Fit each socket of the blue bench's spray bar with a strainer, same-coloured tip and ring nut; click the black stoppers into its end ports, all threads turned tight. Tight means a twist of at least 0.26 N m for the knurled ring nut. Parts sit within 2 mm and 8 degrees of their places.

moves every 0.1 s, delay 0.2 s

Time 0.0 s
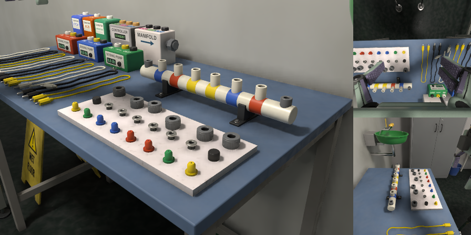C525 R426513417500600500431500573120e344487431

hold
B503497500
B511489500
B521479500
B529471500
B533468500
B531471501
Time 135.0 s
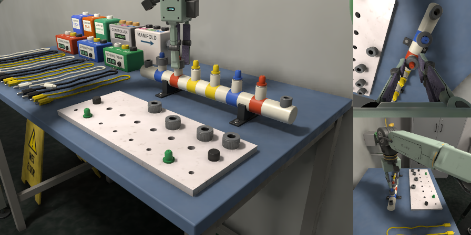C525 R499549442500600500543500590029e409496437

R500500500500556500500
R500500500500556500500
R500500500500557500500
R500500500500558500500
R500500500500558500500
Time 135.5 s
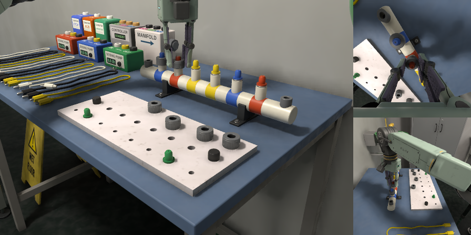C525 R499549442500600500600500504029e410503439

R500500500500557500500
R500500500500557500500e503512503
R501500500500557500500
R501500500500557500500e500499500
R501500500500557500500
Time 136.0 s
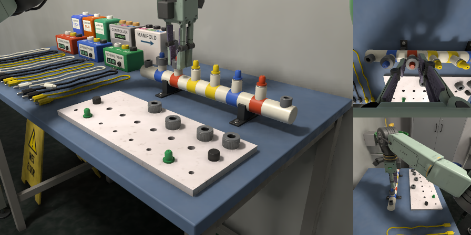C525 R499549442500600500556500417029e411508440

R500500500500557500500
R500500500500557500500
R500500500500557500500e500497499
R501500500500557500500e499492498
R501500500500558500500
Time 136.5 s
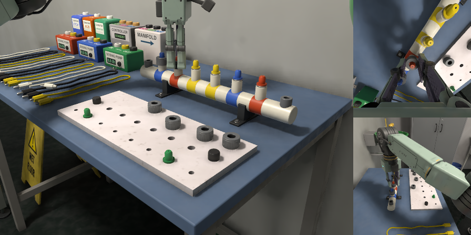C525 R499549442500600500460500408029e411508440

R500500500500556500500
R500500499500557500500
R500500499500557500500e499496499
R500500499500557500500
R500500500500557500500
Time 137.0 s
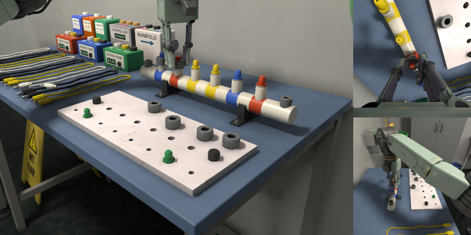C525 R499549442500600500403500475029e412509440

R500500500500558500500
R500500500500558500500e499495499
R500500500500557500500
R500500500500553500510
R500500500500536500507
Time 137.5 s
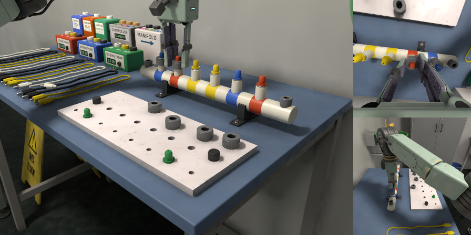C525 R499549442500600500428500569029e411508440

hold
hold
hold
hold
R500500500500496500500
R500500500500478500500e499492498
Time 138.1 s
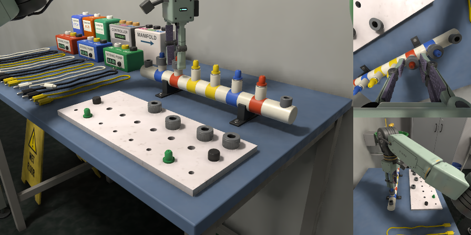C525 R499549442500600500471500596037e411509440

R500500500500457500500
R500499500500446500500
R500500500500442500500
R500500500500443500500
R500500500500442500500
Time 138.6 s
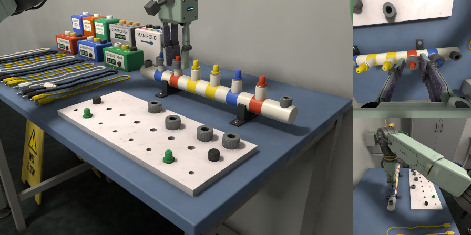C525 R499549441500600500429500570037e411505440

R500500500500443500500
R500500500500443499500
R500500500500443499500
R500500500500443500500
R500500500500443500500
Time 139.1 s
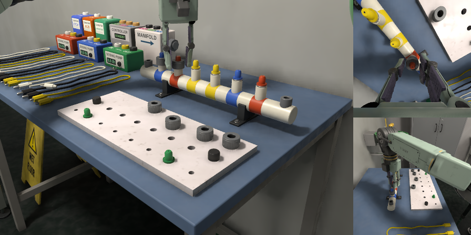C525 R499549442500600500406500467037e410499438

R500500500500444500500e500499500
R500499500500443500500
R500500500500444500500e500498499
R500500500500443500500e500503501
R500500500500443500500
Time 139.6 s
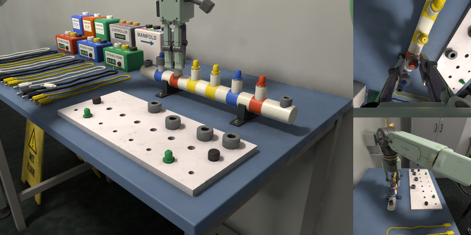C525 R499549442500600500468500405037e410497437

R500500500500443500500e499497499
R500500500500443500500e500501500
R500500500500443500500
R500500500500443500500e500502501
R500499500501443500500e500502501
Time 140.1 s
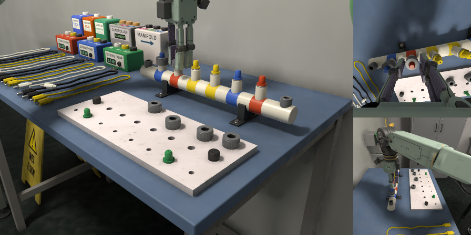C525 R499549441500600500563500422037e410497437

R500500500500443500500
R500501500500443500500e500500500
R500500500500444500500e500502501
R500500500500442500500
R500500500500442500500e500500500
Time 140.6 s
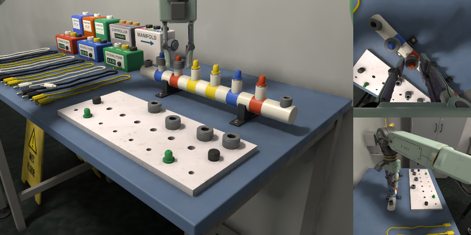C525 R499549441500600500598500521037e410497437

R500500500500442500500e500502501
R500501500500447500500
R500500500500466500500
R500499499500486500500
R500500500
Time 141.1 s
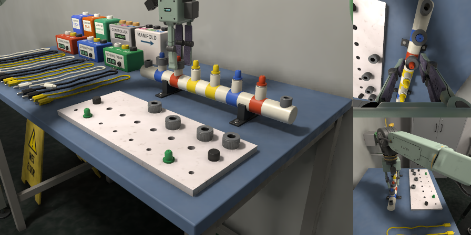C525 R499549442500600500544500590037e410497437

R500500500500500500488
R500500500
hold
hold
hold
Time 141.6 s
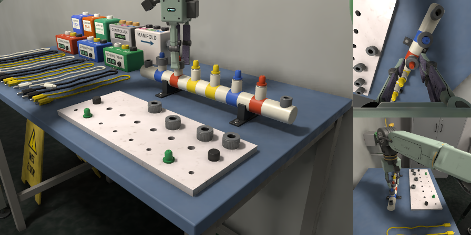C525 R499549441500600500532500595033e409496436

hold
hold
hold
R500500500500522500500
R500500500500545500500
R500500500500557500500
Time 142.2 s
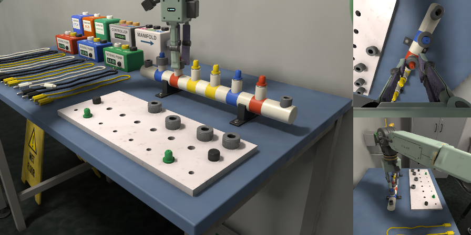C525 R499549441500600500533500595029e409496436

R500500500500557500500
R500500500500558500500
R501500500500558500500
R501500500500558500500e503514504
R501500500500556500500
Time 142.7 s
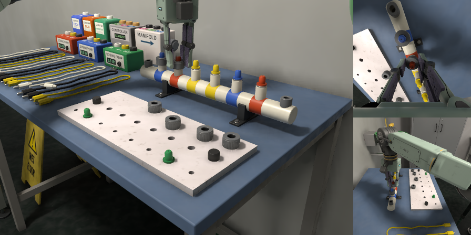C525 R499549441500600500597500523029e410502439

R501500500500558500500
R501500500500557500500
R501500500500558500500
R501500500500556500500
R501500500500558500500e501497499
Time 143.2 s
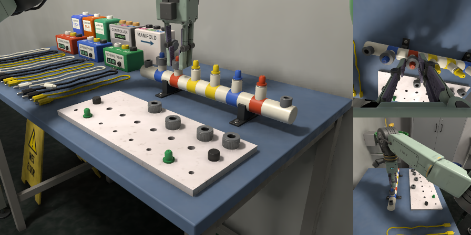C525 R499549442500600500578500437029e411506440

R501500500500558500500
R501500499500558500500
R501500499500558500500
R501500499500557500500e500497499
R501500499500557500500e499492498
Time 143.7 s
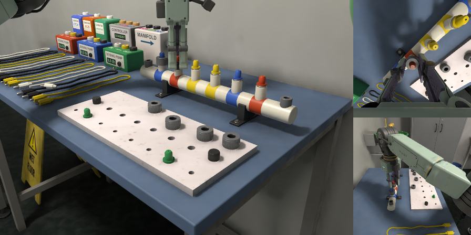C525 R499549442500600500479500402029e411509440

R500500499500557500500
R500500499500557500500
R500500499500557500500
R500500499500558500500e499496499
R500500499500558500500
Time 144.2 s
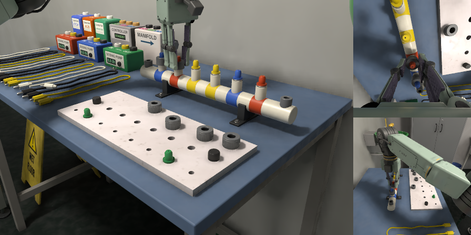C525 R499549442500600500406500465029e411509440

R500500499500558500500
R500500499500558500500
R500500499500557500500e499495499
R500500500500558500500
R500500500500553500510e499499500
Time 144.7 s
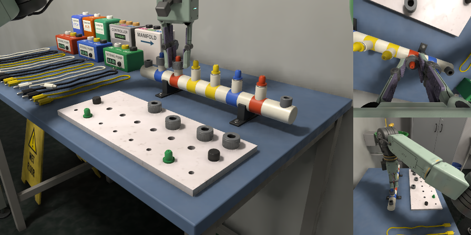C525 R499549442500600500421500562029e411508440

R500500500500534500507
hold
hold
R500500500500500500500
hold
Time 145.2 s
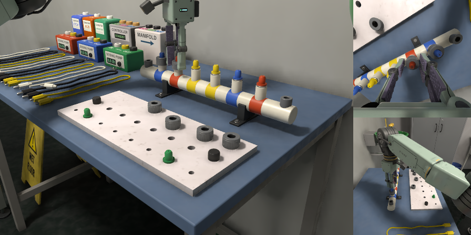C525 R499549441500600500471500596036e411508440

R500500500500497500500
R500500500500479500500
R500500500500460500500
R500500500500450500500
R499500500500448500500
R500500500500446500500
